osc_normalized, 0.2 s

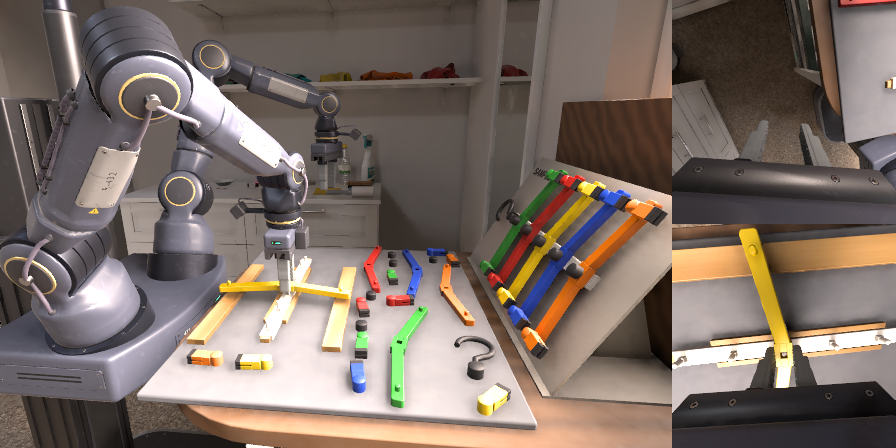R 357 -7 869, -2 7 -100, 0 100 7, 21. L 380 431 984, 0 0 -100, -34 -94 0, 40. Base. Camera 544 -708 1190, -12 95 -27, 99 12 -2

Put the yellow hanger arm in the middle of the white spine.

[-0.007, -0.004, -0.025, 0.000, 0.000, 0.000, 0.99, 0.000, 0.000, 0.000, 0.000, 0.000, 0.000, 0.27, 0.000, 0.000, 0.000]
